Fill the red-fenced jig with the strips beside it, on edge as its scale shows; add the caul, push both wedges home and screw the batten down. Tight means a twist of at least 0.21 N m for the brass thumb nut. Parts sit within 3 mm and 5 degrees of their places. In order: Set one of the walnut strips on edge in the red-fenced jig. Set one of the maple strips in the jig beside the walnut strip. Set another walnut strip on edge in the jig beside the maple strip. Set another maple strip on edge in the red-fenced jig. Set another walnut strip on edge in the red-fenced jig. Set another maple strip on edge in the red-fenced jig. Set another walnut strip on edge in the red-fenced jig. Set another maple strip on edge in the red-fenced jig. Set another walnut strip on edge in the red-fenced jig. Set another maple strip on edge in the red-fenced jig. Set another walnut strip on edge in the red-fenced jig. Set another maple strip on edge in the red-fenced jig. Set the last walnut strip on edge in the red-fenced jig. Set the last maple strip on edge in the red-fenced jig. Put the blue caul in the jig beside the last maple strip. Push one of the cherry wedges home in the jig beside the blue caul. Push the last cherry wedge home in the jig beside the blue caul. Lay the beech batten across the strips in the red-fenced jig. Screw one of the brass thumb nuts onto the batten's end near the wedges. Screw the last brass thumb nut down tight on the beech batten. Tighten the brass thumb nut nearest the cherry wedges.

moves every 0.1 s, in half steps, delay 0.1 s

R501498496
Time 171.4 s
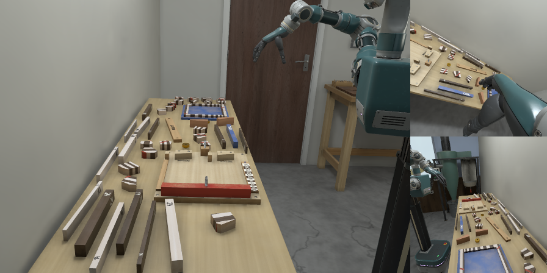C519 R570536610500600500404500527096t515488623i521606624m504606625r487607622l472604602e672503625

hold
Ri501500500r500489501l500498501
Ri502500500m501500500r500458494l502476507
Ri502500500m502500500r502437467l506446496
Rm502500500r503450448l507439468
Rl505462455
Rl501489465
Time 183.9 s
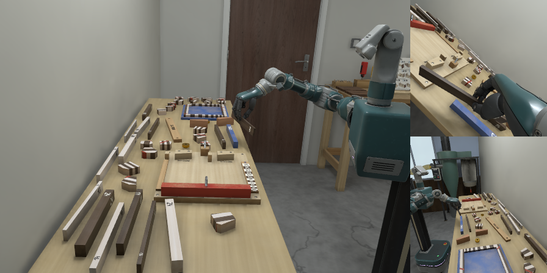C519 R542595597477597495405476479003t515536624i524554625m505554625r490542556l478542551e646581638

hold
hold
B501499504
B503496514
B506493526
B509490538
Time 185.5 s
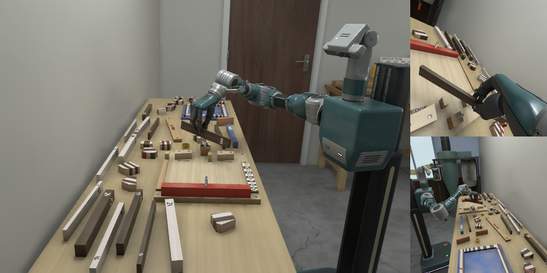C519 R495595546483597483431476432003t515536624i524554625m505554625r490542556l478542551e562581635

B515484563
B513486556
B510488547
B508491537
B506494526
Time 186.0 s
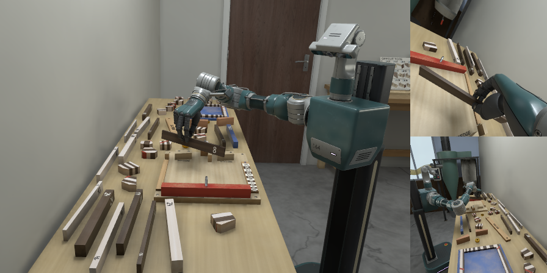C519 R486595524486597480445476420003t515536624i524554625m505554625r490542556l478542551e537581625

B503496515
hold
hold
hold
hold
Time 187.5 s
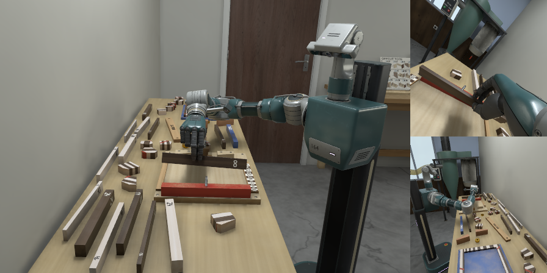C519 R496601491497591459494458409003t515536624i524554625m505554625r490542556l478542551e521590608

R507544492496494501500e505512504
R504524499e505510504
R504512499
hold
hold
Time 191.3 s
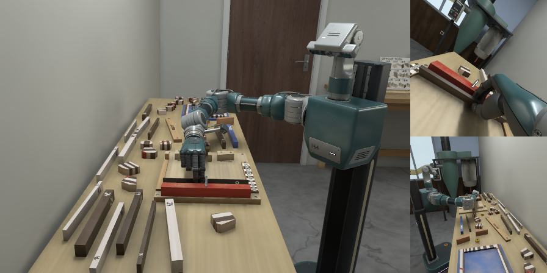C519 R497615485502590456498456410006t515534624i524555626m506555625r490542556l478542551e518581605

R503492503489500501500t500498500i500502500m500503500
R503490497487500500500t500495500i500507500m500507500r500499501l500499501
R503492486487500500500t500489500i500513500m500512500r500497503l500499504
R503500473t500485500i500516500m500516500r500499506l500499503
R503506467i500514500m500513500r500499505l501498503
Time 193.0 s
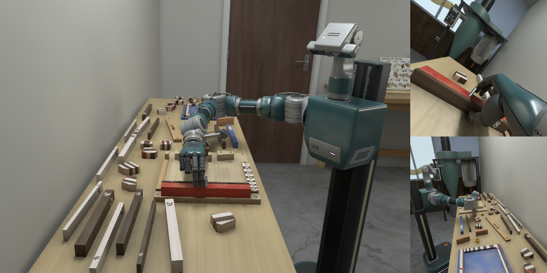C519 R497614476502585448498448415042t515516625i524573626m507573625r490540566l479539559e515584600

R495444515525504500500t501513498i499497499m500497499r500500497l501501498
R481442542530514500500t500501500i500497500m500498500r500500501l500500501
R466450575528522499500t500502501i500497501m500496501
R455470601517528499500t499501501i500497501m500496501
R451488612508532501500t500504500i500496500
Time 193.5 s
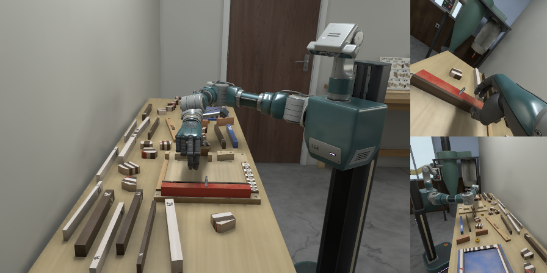C519 R491601490498594466487466407029t515524624i523569626m507568625r490540566l478539560e520571608

R450498616504532499500t500503499m500498499e553504573
R449498614503532499500t501509498i500495499m500496498r500501498l501501498e555504567
R449498614502532501500t500501500i500499500m500499500r500501500l501500500
R451500614504532501500t500505499i500497499m500497499r500500499l500500499
R451500614504532501500t499497501i500502500m500502501r500500501l500500501
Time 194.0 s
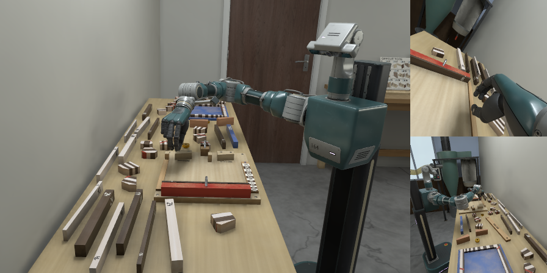C519 R477600519490595470461469413017t516532623i523563625m507564624r490541565l479539559e532573623

R449498614504532501500
R449498614502532501500
R449498614502532501500
R451498614503532499500t500499500
R449498614503532499500
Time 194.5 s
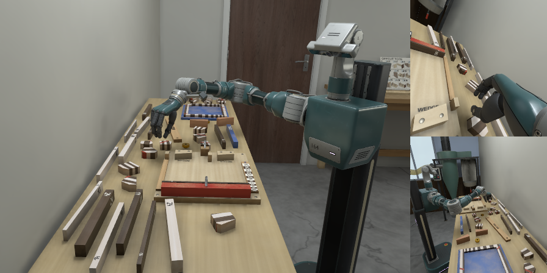C519 R461600554481596477435471430021t515529624i523565625m507565625r490541566l479539560e546577635

R449498614504532501500
R449498614504532501500
R451498614503532499500
R449498614503534499500
R449498614502534501500
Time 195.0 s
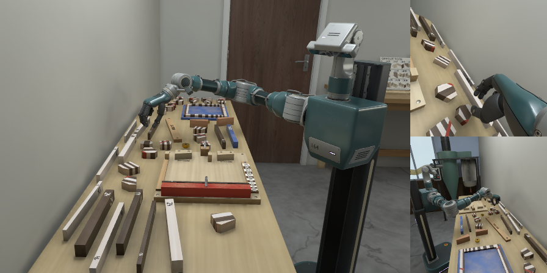C519 R446600587477596486416473453022t515528624i523565625m507565625r490541566l479539560e550577637

R449498612502532501500
R449496614503532499500
R449496614503532499500
R448498611504532501500
R448500609504532501500
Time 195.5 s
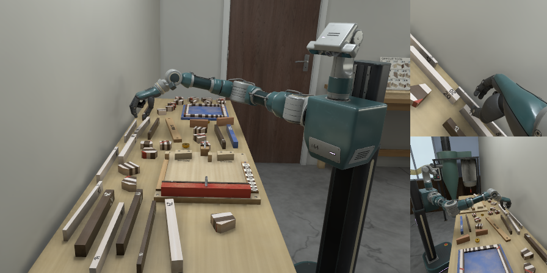C519 R431600619475597494405474480022t515528624i523565625m507565625r490541566l479539560e544576634

R453518600503530499500
R461536584502526501500
R476546551502516501500
R491546520
R499530502
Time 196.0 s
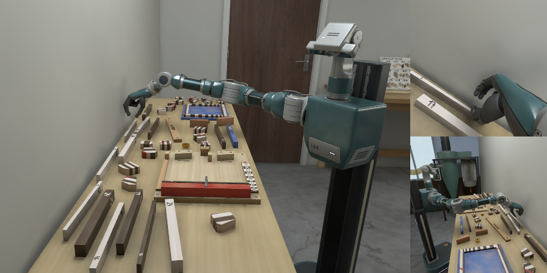C519 R421608640475597500403475500022t515528624i523565625m507565625r490541566l479539560e537576628

R503512497
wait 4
Re499488497
R505498497
Re500488500
R505498497
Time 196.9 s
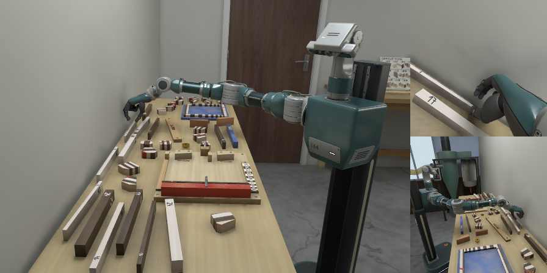C519 R420612641475597501403475501022t515528624i523565625m507565625r490541566l479539560e537577628

hold
Re498488499
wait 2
R506512500499502502500t500502500i500498500m500497500
R508526503497502501500t500505500i500496500m500495500
R506530502m500495500
R503526499t500504500i500496500m500495500
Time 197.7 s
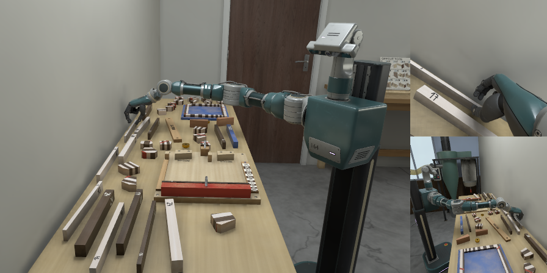C519 R421616641475597500403475502016t515531624i523563625m507562625r490541566l479539560e538578629

R504516495t500504500i500496500m500495500
R505504497t500504500i500496500m500495500
R505500497t500504500i500496500m500495500
Rt500499500i500496500m500499500
Ri500496500
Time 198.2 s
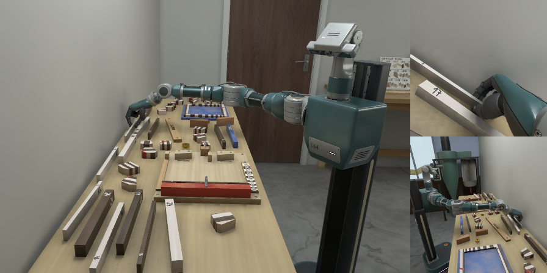C519 R421619641475597500403475502006t515535625i524557625m507556626r490541566l479539560e538579629

Rt500502500i500500499m499498499
R503492499t501509498i500499499m499495498r500500499l500500499
R503480499t502515495i499497498m499493497r500500497l500500497
R503456497501502496500t502517494i499494498m500492496l501500497
R504434495500500494500t501515495r500500497
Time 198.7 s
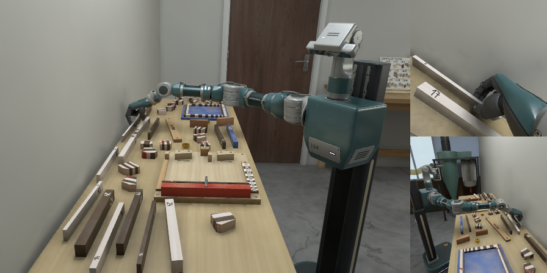C519 R421617641475597500403475502003t515537624i524556625m506555625r490541564l479539558e537578629

R507414485501496492500t501514495r500500497l501501498
R515406474501492490500i498493498l500500498
R529424438500484494500r500500497l500500498
R545452410500474500500r500500497l500500498
R555476394499468504500
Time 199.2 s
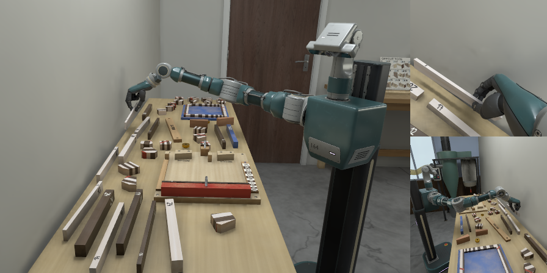C519 R425597631482598499402482493003t515537624i523556625m507555625r490540560l479540555e535574627

R558492385498464506500r500501497l500501498
R558500380498464506500
R558502380496464505500
R557502382494464504500r499501499l500501499
R557500382494464504500
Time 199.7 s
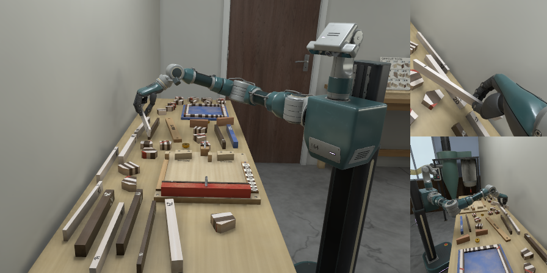C519 R441595597478597491412476459003t515537624i523556625m507555625r490541557l479541552e547576636

R557500382494464504500
R557502382494464504500m499493497r500501499
R557502382494464504500
R557500382494464504500
R557500382494464504500
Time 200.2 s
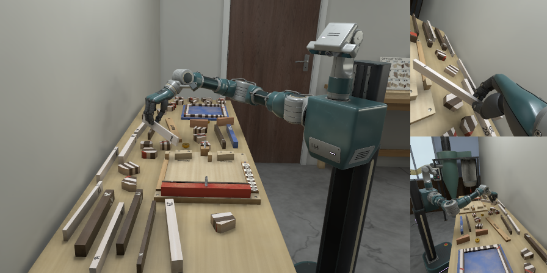C519 R454595568478596481429471436003t515537624i523556625m507555625r490542556l478542551e548576636

R555500381492464504500
R554500383492464504500
R554500383493464502500
R556500384493466502500
R556498384493466502500
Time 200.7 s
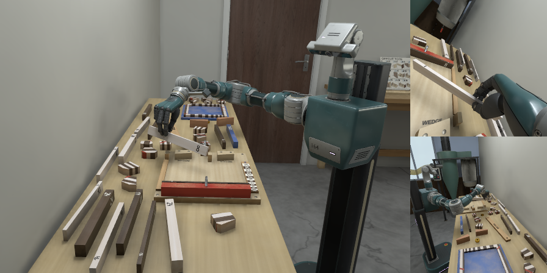C519 R469595536483594469455465418003t515537624i523556625m507555625r490543556l478542551e540577631

R556498386493464502500
R554500385493464502500
R554500383493466502500
R553506387491466501500t500514495l500500499
R545528403494470500500
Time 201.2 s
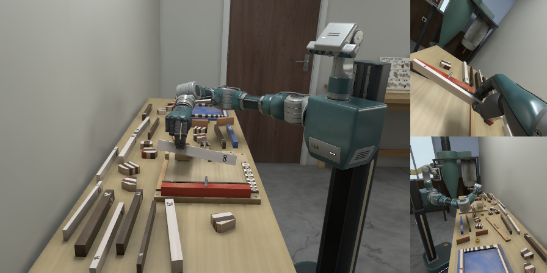C519 R484596504493591460485459410003t515537624i523556625m507555625r490543556l478542551e526581617

R536552426494478500500
R523558457496488501500e487472483
R510550484
R503528499
R502516501500500500500
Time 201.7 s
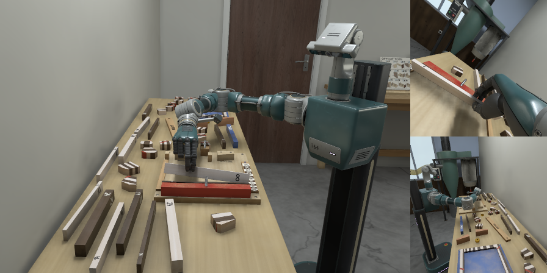C519 R491608490499590456498456410003t515537624i523556625m507555625r490543556l478542551e519581608

hold
hold
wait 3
R502498501
hold
hold
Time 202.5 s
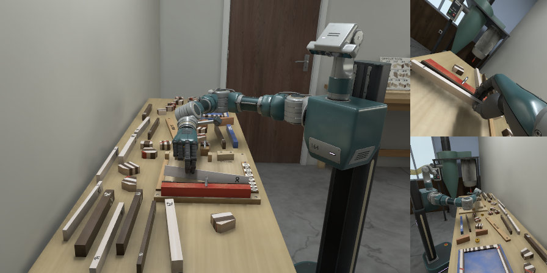C519 R490609490499590456498456410003t515537624i523556625m507555625r490543556l478542551e519581608

hold
R497504495500494494500
R496510488501490490500
R497516484502488488500
R498520487501490490500
R501518490
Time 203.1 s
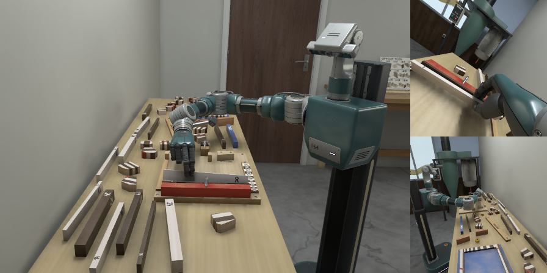C519 R489612488508590457501457410003t515537624i523556625m507555625r490543556l478542551e517584604

R504514493
R503506497500500500500
hold
hold
hold
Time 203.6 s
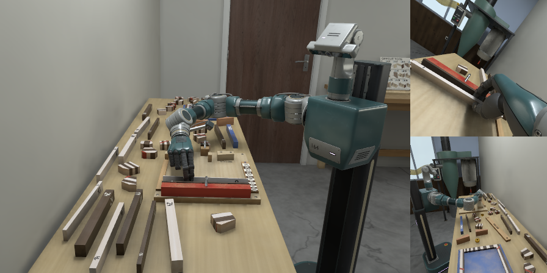C519 R489615487511590457502457410003t515537624i523556625m507555625r490543556l478542551e516586602

Rt500507498i500497499m499496499
Rt501500500i500499500m500499500
R502498501t500499500i500501500m500501500
R504498501498500499500t500499500i500502500m500502500
R503494503494500500500t500499500i500503500m500503500
R503490503489500501500t500498500i500503500m500503500
R503488497487500500500t500492500i500508500m500509500r500500503l500499503
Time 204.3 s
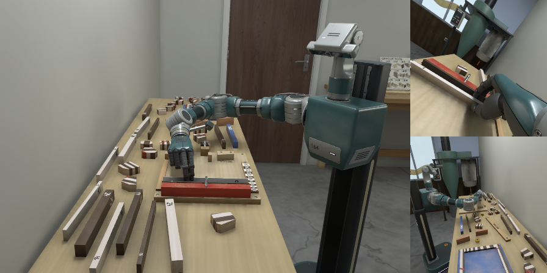C519 R489614487511588453502453412009t515534625i523559625m506558626r490543556l478542551e517587603

R503494486487500500500t500487500i500513500m500514500r500499504
R501500473t500485500i500516500m500516500r500498507l501498506
R503506465i500511500l501499503
R505502468r500500504
R504500476r500500502l500500502
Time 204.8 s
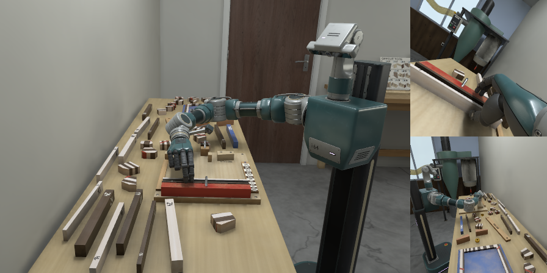C519 R489614481511585449502448415043t515518625i524576625m506576626r490541563l478540556e516589599

R502500482r500500502
R503500486
R503498492r500500502l501500502
hold
hold
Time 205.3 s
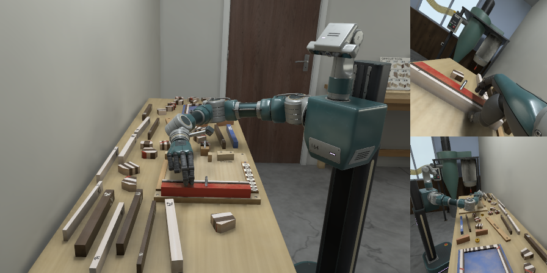C519 R489614478511585449502448415045t515516625i524576625m506576626r490541566l479539559e515589597

Rt500502500
Rt500501500i500497500m500496500
R503494505i500495500m500494500
R502486511i500495500m500494500e503488510
R504468508510502501500i500495500m500494500
R504452495523504501500i500495500
R506446483534514501500t500505500i500499500m500498499
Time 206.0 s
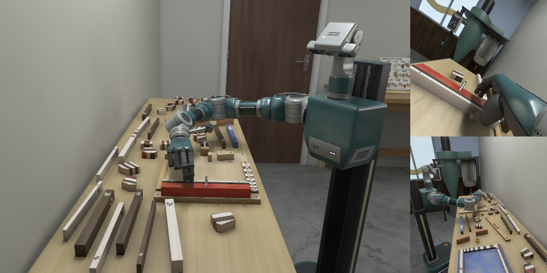C519 R489609480510588453501452412037t515517625i524570625m506568626r490541566l479539559e514582596

R505448474536528500500t500511498i500497499m500496498r500500498l500500499
R504464470527540501500t500505500i500498500m500499500r500499500l500499500
R505484468518546502500t500505500
R505494472511538499500t500503501r500500501l500500501e499448472
R503496478506528500500t500505499i500498499m500498499r500500499l500501500
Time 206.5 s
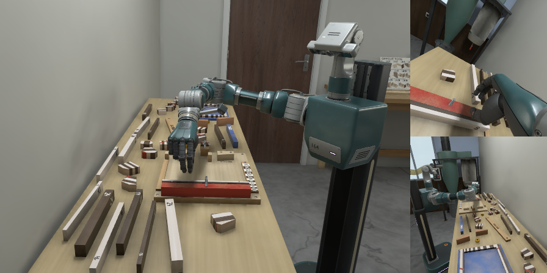C519 R490600473499597474472475407026t515525624i524566625m506566625r490540566l479538559e512563588

Rt500502500i501500500m500500499r500501500
Ri500501500m500501500
R502500501500502500500
hold
Rr500499500
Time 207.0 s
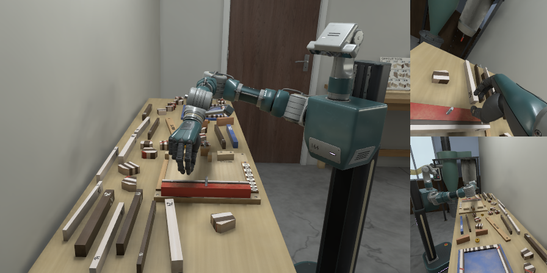C519 R489600472497597476463477410024t515528624i524567625m506567625r490541566l479539559e512560586

hold
hold
R504500499
hold
R504500499
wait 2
R503500499
B501503498
B506511492
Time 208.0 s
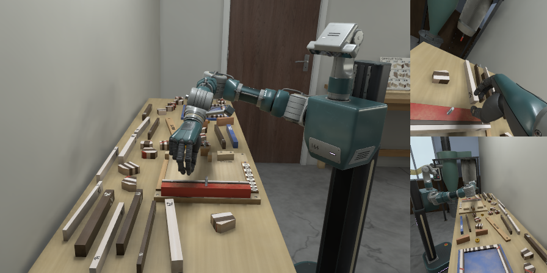C519 R490600471497597476463477410024t515528624i524567625m506567625r490540566l479539559e512561586

B513523483
B520535475
B525544469
B529549464
B531552462
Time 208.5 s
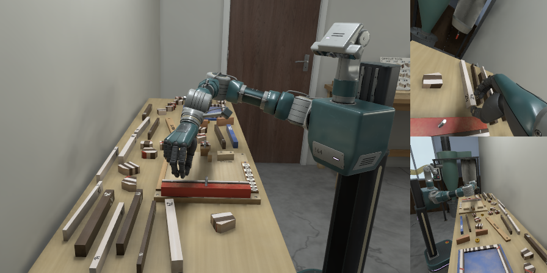C519 R484600464495597476456477413024t515528624i524567625m506567625r490540566l479539559e516561574

B532552461
B530550463
B526545467
B521537473
B516527479
